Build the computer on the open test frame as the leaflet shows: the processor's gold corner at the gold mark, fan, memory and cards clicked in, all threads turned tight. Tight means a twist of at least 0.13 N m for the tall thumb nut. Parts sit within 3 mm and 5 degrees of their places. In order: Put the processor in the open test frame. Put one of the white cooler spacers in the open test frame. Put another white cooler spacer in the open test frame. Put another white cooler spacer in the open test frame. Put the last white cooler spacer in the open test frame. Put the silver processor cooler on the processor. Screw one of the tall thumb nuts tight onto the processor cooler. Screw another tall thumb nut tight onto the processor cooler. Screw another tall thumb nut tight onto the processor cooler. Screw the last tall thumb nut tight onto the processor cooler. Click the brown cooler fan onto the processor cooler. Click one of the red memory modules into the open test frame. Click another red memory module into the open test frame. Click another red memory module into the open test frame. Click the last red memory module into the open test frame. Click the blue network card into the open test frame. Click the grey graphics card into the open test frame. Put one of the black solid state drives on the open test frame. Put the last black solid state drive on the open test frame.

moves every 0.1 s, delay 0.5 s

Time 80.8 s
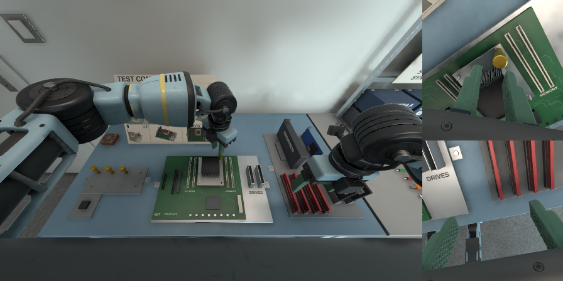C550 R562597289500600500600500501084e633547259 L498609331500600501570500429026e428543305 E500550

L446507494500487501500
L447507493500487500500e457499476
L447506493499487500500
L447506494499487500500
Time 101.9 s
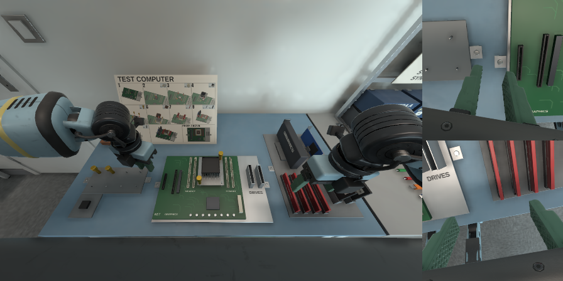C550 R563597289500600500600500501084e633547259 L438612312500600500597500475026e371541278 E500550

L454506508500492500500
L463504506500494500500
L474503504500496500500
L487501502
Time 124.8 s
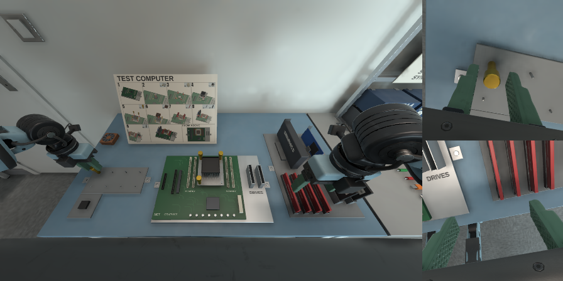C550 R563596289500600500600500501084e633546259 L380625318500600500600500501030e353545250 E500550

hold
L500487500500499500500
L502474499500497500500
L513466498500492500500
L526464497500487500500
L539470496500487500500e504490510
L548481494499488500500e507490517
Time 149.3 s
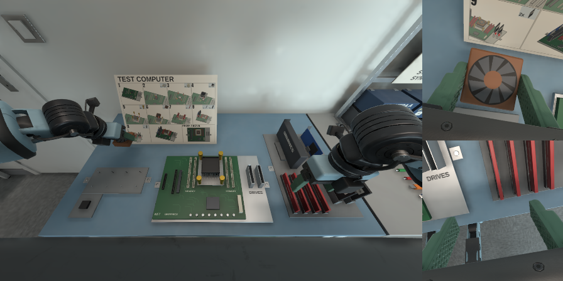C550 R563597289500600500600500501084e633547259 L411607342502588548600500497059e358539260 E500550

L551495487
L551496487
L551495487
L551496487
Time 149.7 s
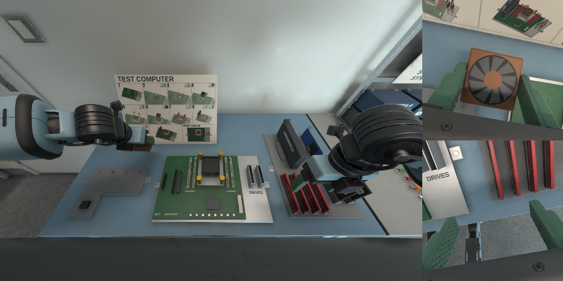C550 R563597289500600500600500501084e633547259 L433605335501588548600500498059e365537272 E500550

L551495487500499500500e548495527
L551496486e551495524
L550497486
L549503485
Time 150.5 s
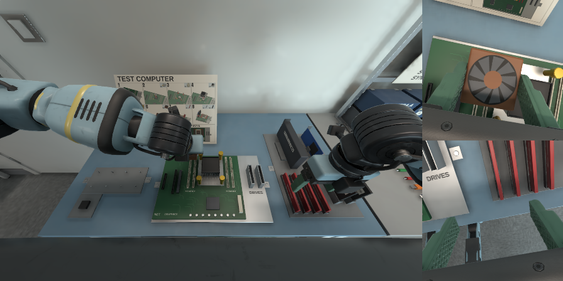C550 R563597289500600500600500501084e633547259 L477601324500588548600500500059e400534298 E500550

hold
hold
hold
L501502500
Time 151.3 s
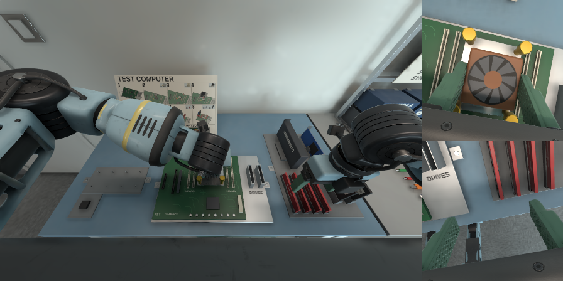C550 R563597289500600500600500501084e633547259 L493609320500588548600499501059e420539304 E500550

L500506500
L500505500
L500506500
L500506500
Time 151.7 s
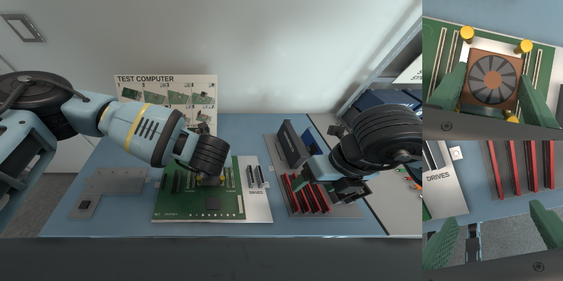C550 R563597289500600500600500501084e633547259 L494611320501588548600499500059e420540304 E500550

L500508500
L499509501
L499510501
hold
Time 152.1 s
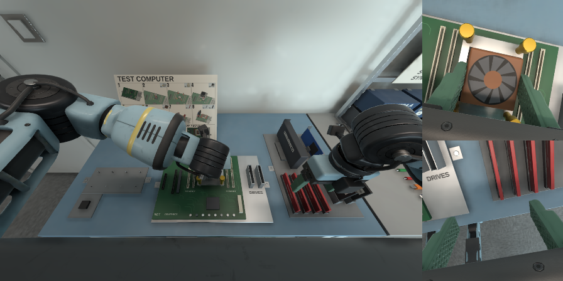C550 R563597289500600500600500501084e633547259 L494613320501587549600499500059e421542304 E500550

hold
L500505500
L500502500
L500500500
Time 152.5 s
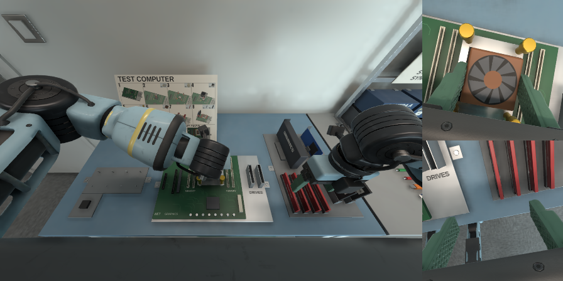C550 R563597289500600500600500501084e633547259 L494613320501587549600499500059e421542305 E500550

L500498500
hold
hold
L500500500500500500500
hold
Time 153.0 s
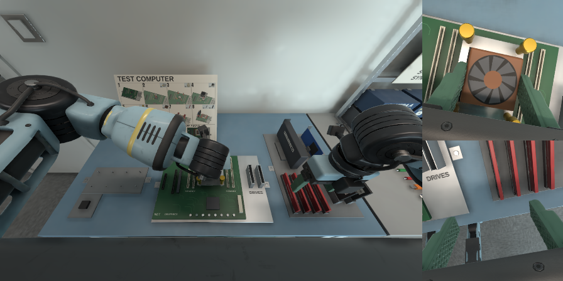C550 R563597289500600500600500501084e633547259 L494613320501587549600499500059e420542304 E500550

hold
hold
R500500500500500500460 L500500500500500500519
R500500500500500500460
R500500500500500500460
R500500500500500500460
R500500500500500500471
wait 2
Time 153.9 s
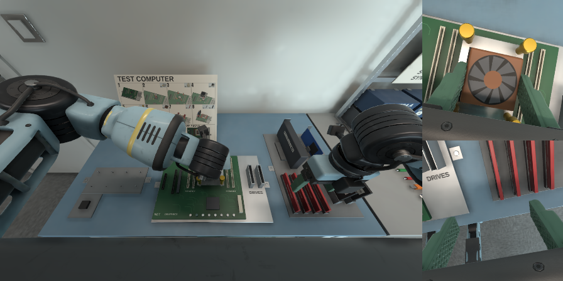C550 R563597289500600500600500501084e633547259 L494613320501587549600499500062e420542304 E500550

hold
R499505500 L500494500
R498517500 L500480499499500500500
R496527500 L496467497497500500500
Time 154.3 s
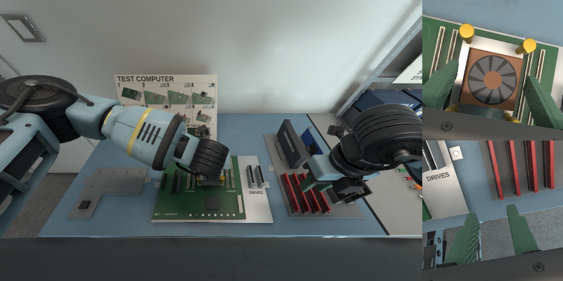C550 R563596289500600500600500501027e633547259 L494613320501587549600499500078e420542304 E500550

R496528500 L485460494493500500500
R496522500 L471462491490500500500
L458472487490500501500
R499502500 L450484485491500501500
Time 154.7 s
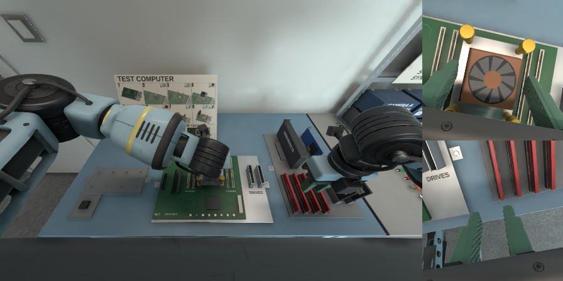C550 R562598289500600500600500501026e633547259 L494611320501587549600499500078e420542304 E500550

L446493485492500500500
L445497485493500500500e446500471
L445500485493500501500e448500467
L445501485493500501500e449503462
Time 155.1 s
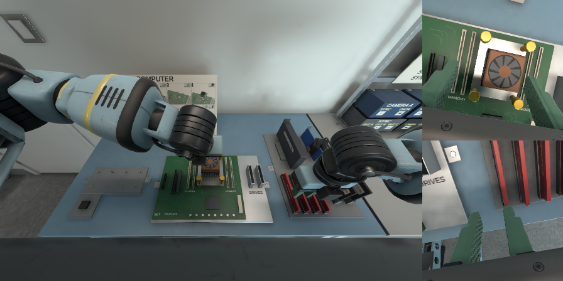C550 R561609289500600500600500501026e632552260 L485595317501592539600499500078e411533302 E500550

L445501484492499500500
L445500484492499500500
L446500485492500501500
L446501485493500501500
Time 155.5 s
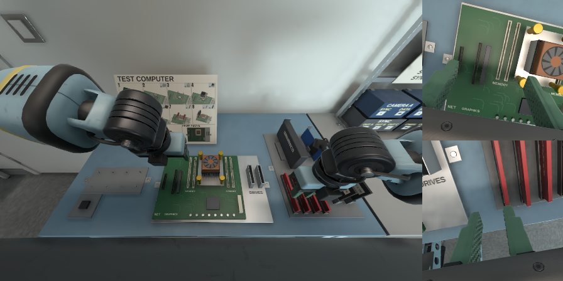C550 R561609289500600500600500501026e632552260 L462592310501596529600499500078e388531291 E500550

L446501485493500501500
L446500484492500501500
L446500485492499501500
L451500486493499500500
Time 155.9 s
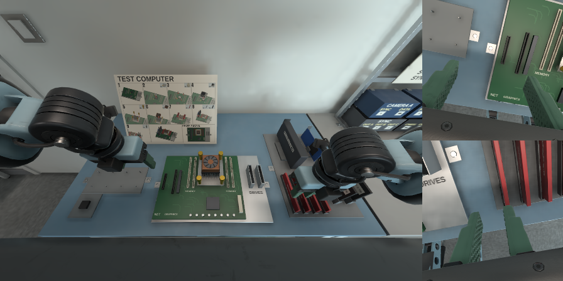C550 R561609289500600500600500501026e632552260 L438592303501598518600499500078e367534273 E500550

L461500489495500500500
L474500493497500501500
L488500497498500501500
hold
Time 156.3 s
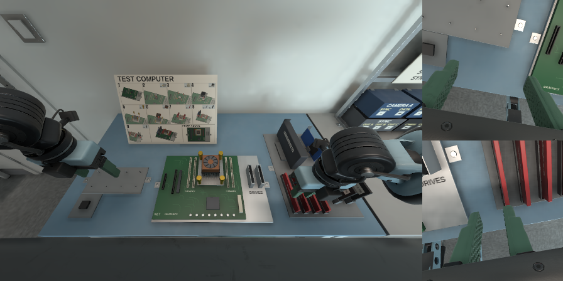C550 R561609289500600500600500501026e632552260 L415592296500600507600500500078e354539250 E500550

hold
hold
R504511508500500500494
R509523516
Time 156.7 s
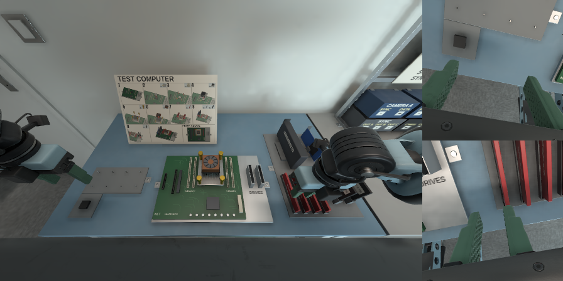C550 R561609289500600500600500501026e632552260 L401592292500600501600500501078e349542235 E500550

R512532521499501501500
R512534522
R507531514500501500500
R502524505
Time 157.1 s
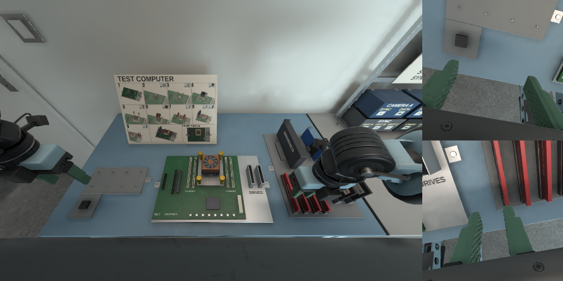C550 R561609290500600500600500501026e632552260 L400592292500600500600500501078e349542234 E500550

R500513501501500500500
hold
hold
R500500500
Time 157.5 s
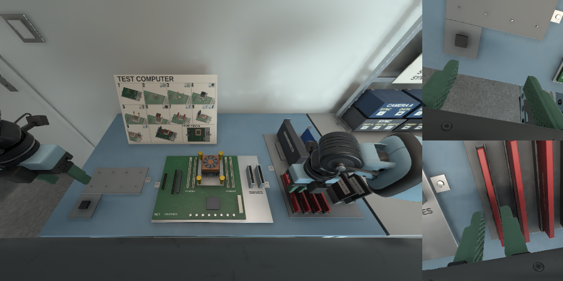C550 R565621297499600499600501500020e631556260 L400592292500600500600500501078e349542234 E500550

R500500500500500500480
hold
hold
hold
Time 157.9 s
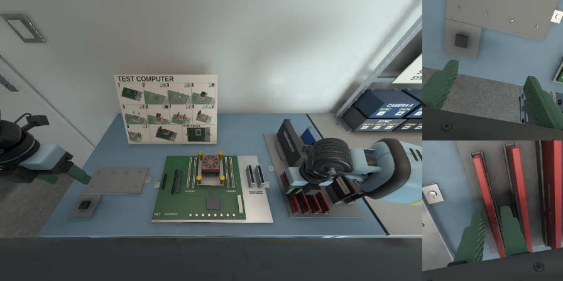C550 R566627299500600500600500500020e631558260 L400592292500600500600500501078e349542234 E500550

hold
hold
R499488500
R496474500e501488503
R486464503
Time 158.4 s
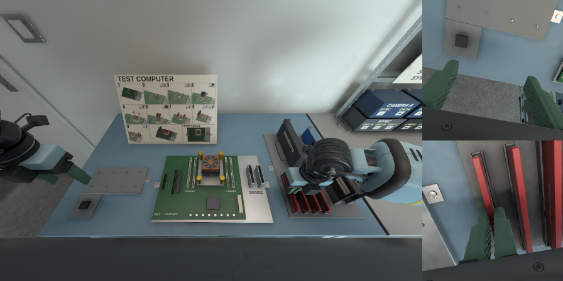C550 R566627299500600500600500500006e631558260 L400592292500600500600500501078e349542234 E500550

R474462506
R463467509
R456475510
R451482511
R450486511e460496542
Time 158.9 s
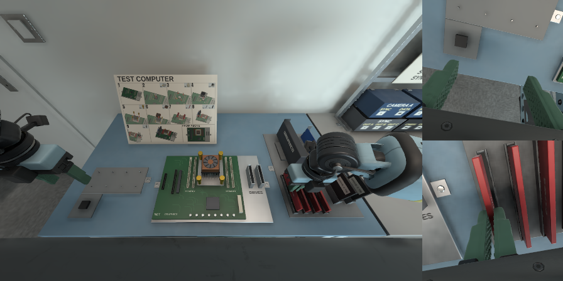C550 R565620299500600500600500500006e631556261 L400592292500600500600500501078e349542234 E500550

R449487512
R449488512
R449489511
R450490511
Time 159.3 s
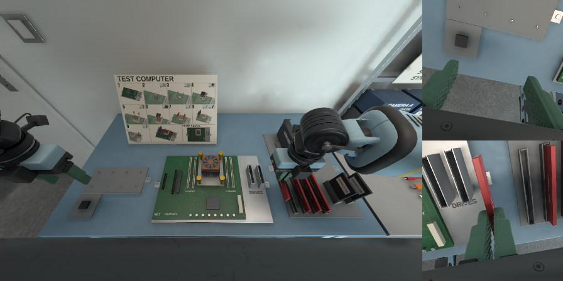C550 R548607302500600500600500500006e622554274 L400592292500600500600500501078e349542234 E500550

R449491512
R448493512
R448498511
R449503511
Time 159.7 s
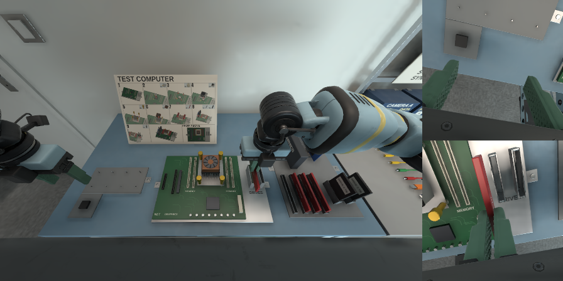C550 R526602308500600500600500500006e604553292 L400592292500600500600500501078e349542234 E500550

R451511511
R454519511
R464531509
R475540506
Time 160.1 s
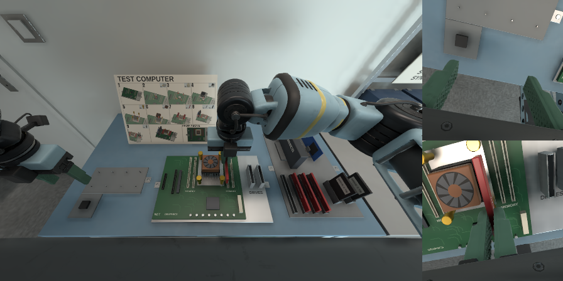C550 R506599312500600499600500500006e582551302 L400592292500600500600500501078e349542234 E500550

R487538504 L500500500
R496528502
R501516501
hold
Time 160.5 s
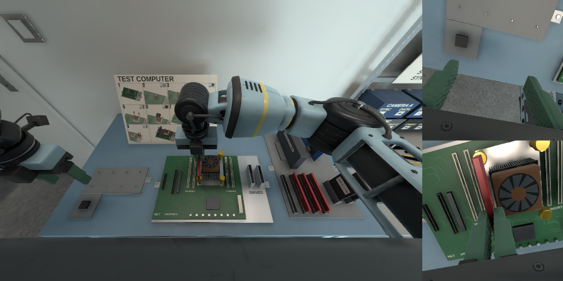C550 R483604317500600499600500500006e561553305 L400592292500600500600500501078e349542234 E500550

hold
hold
R501504500
R501508500
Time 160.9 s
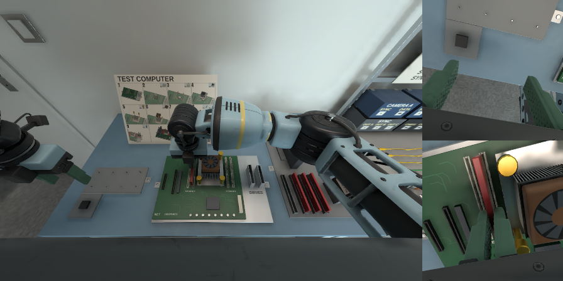C550 R478618318500600500600500500006e553560304 L400592292500600500600500501078e349542234 E500550

R501508501
R500505501
R500504500
R500505499
R500506499
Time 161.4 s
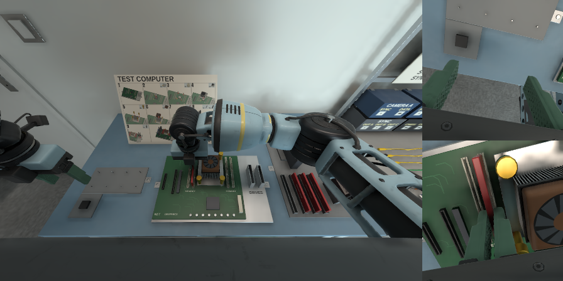C550 R478620318500600500600500500006e554561304 L400592292500600500600500501078e349542234 E500550

R501507499499500500500
R501509499
R501511499
R501512499
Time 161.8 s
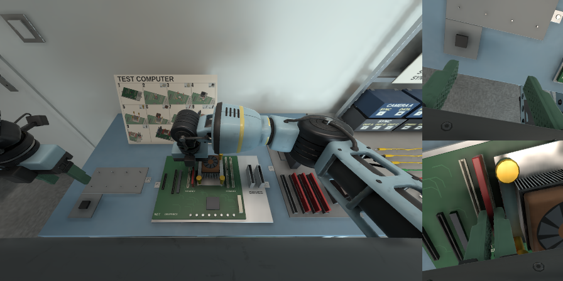C550 R479622319500600500600500500006e554562304 L400592292500600500600500501078e349542234 E500550

R501512499
hold
hold
R501506500
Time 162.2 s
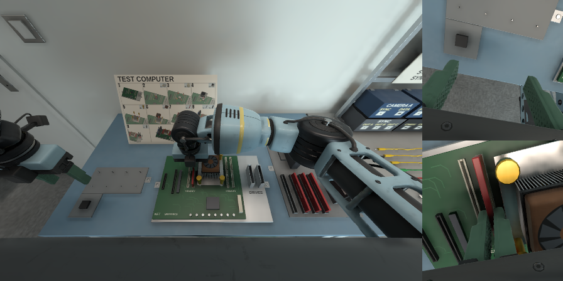C550 R478623319499600500600501500006e554563304 L400592292500600500600500501078e349542234 E500550

R501502500
R501499500
R500497500
hold
R500497500500500500500
hold
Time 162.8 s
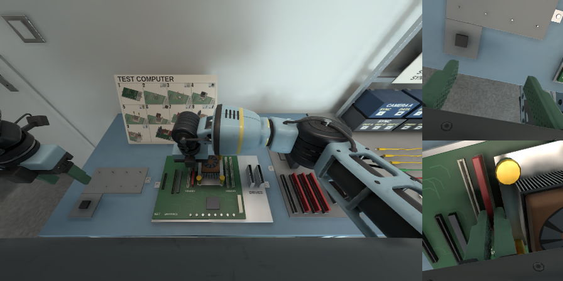C550 R478624319499600500600501500006e554563303 L400592292500600500600500501078e349542234 E500550

hold
R500500500
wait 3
R500500500500500500510
hold
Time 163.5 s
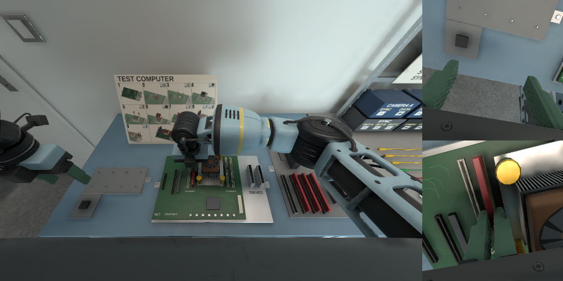C550 R479624318499600500600501500006e554563303 L400592292500600500600500501078e349542234 E500550

hold
hold
R501495499
R501481499
R506467498
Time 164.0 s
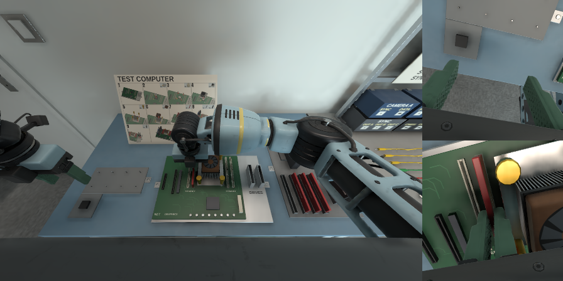C550 R478624319499600500600501500013e554563303 L400592292500600500600500501078e349542234 E500550

R517460495
R529462491
R541472487
R549484485
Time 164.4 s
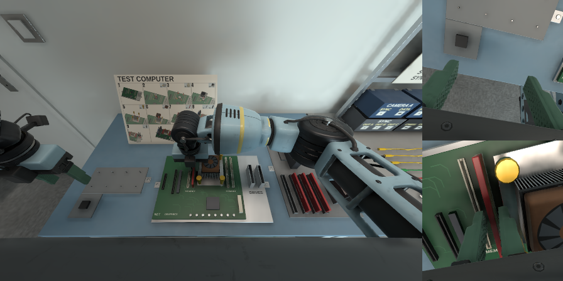C550 R479622318499600500600501500016e554563303 L400592292500600500600500501078e349542234 E500550

R552494483
R552499483
R553503483
R553505483
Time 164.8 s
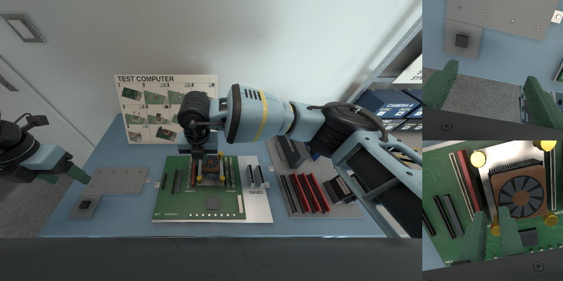C550 R487606316499600500600501500016e562555305 L400592292500600500600500501078e349542234 E500550

R553506483
R553505483
R553505483
R552505483500500499500
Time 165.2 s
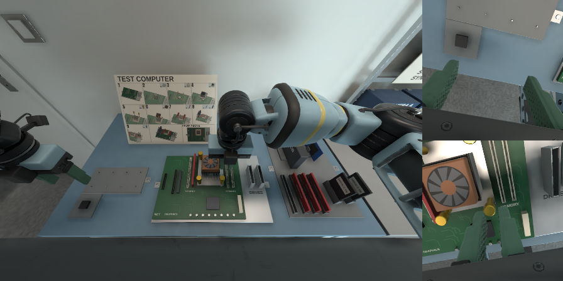C550 R510603309499600500600501500016e583554301 L400592292500600500600500501078e349542234 E500550

R552506483
R552505483e542492451
R552505483e538490447
R547504484
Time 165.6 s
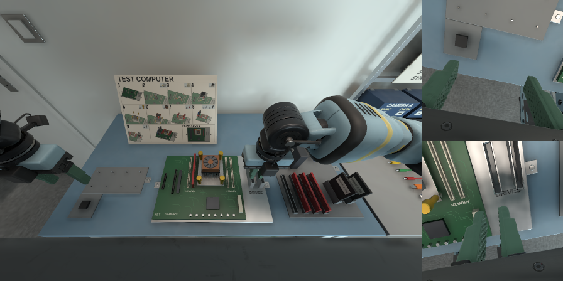C550 R532605301499600500600501500016e606555290 L400592292500600500600500501078e349542234 E500550

R537503487
R524502492
R511501497
hold
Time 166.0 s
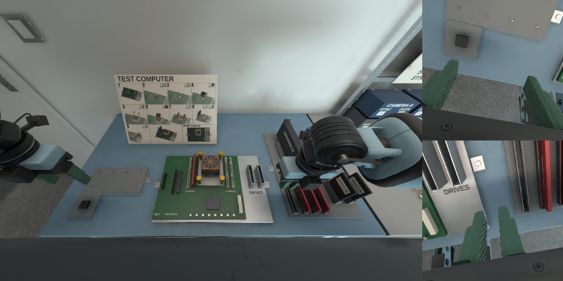C550 R555607294500600501600500500016e625553271 L400592292500600500600500501078e349542234 E500550

hold
hold
R505511508500500500504
R509523517
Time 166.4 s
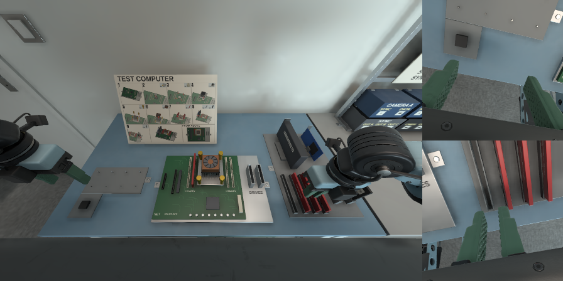C550 R568608289500600500600500500016e636550252 L400592292500600500600500501078e349542234 E500550

R512533522
R512536522
R507531514
R503524505
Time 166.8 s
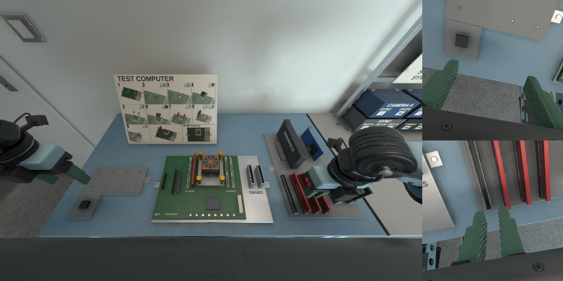C550 R569609289500600500600500500016e636550251 L400592292500600500600500501078e349542234 E500550

R500513500
hold
R500500500500500500500
hold
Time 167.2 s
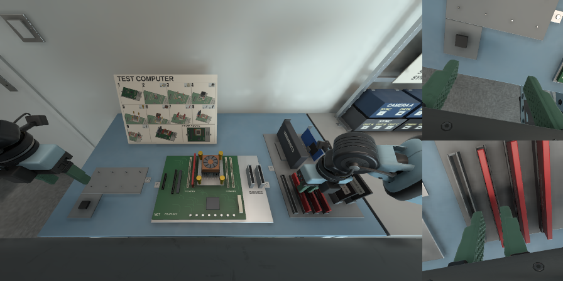C550 R574623298500600500600500500020e635554253 L400592292500600500600500501078e349542234 E500550

R500500500500500500480
hold
hold
hold
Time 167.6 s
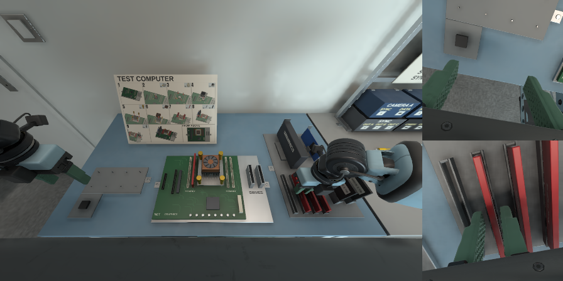C550 R574627298500600500600500500020e634556253 L400592292500600500600500501078e349542234 E500550

hold
hold
R499487501
R495474502
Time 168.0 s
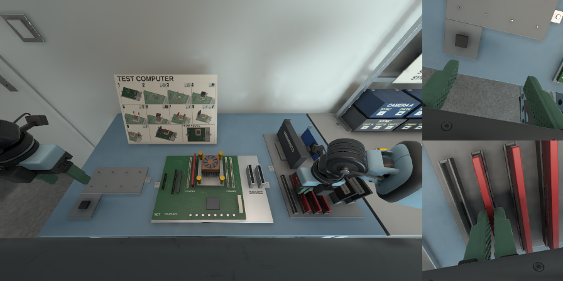C550 R574627298500600500600500500006e634556253 L400592292500600500600500501078e349542234 E500550

R482467506e494491516
R467469510e486494532
R457477513
R451487514
R449493516
R449496516
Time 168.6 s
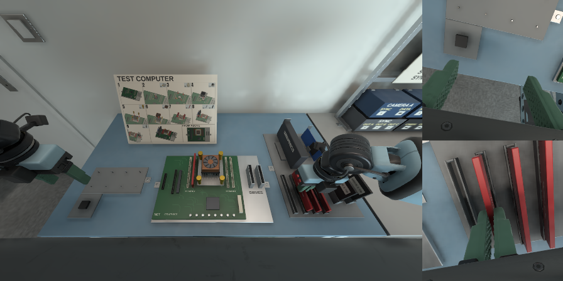C550 R574622299500600500600500500006e634555254 L400592292500600500600500501078e349542234 E500550

R449497516
R448497516e457501537
R448497516
R449499515
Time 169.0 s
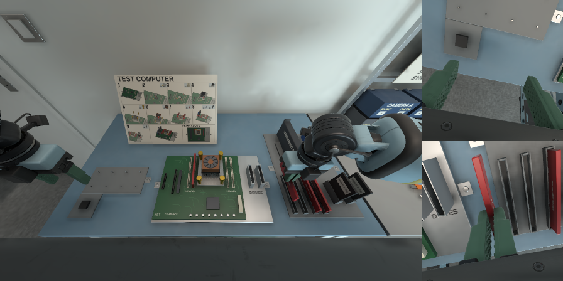C550 R556612304500600500600500500006e625554270 L400592292500600500600500501078e349542234 E500550

R451506515
R456514514
R472520509
R488522504
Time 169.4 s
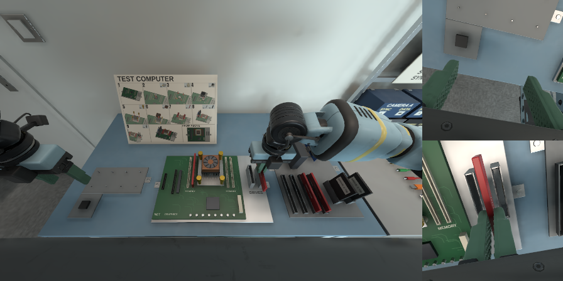C550 R534611311500600500600500500006e607557288 L400592292500600500600500501078e349542234 E500550

R498515500
hold
hold
hold
